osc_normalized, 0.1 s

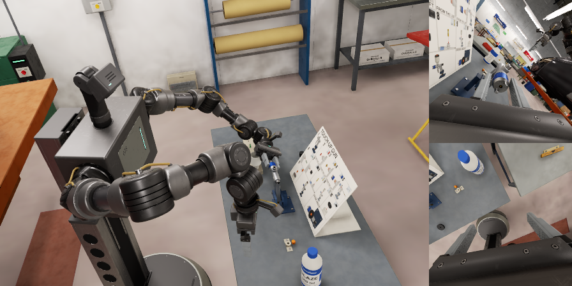R 553 -258 1075, 0 0 -100, 0 -100 0, 110. L 583 267 879, 27 -96 0, -81 -23 54, 40. Base. Camera 681 -961 1967, -21 77 -61, 98 17 -12

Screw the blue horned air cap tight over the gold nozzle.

[0.000, 0.000, 0.000, 0.000, 0.000, 0.000, -1.00, -0.003, 0.003, -0.001, -0.087, 0.316, -0.002, 0.28, 0.000, 0.000, 0.000]
